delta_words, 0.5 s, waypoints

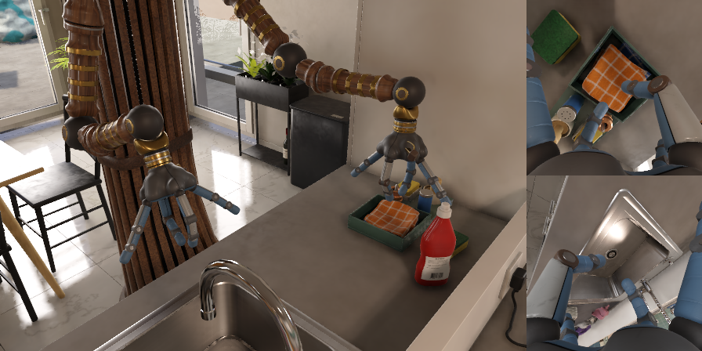R -196 626 845, 29 88 -37, 54 -47 -70, 47, tips 0 -34 179, 145 0 158, 0 33 179, -144 0 160. L 359 662 1091, -4 99 -15, -74 -14 -66, 40, tips 0 30 179, 146 0 158, 0 -30 179, -146 0 158. Base. Camera 1686, -1 48 88, 100 3 0

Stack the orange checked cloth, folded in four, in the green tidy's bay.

R left 2 up 3 away 1 open 22t500487500i500500500m500513500r497500497 L left 20 up 41 away 4 cw 1 tipright 1 open 22t500513500i500500501m500486500r500500500 B500500500
